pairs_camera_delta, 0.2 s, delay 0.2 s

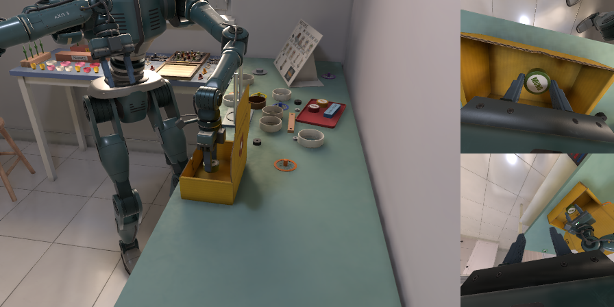R -305 -203 1039, 25 96 15, 82 -29 49, 50. L -59 27 1124, 1 86 52, 21 -50 84, 50. Base. Camera 1415, 0 -86 -51

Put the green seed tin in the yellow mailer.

R: position x=+0 y=+0 z=+0 | L: position x=+2 y=+25 z=+15 rotation rx=-0.3 ry=+0.0 rz=-0.1 grip=-1 | base forward=+0 left=+0 turn_left=+0.0
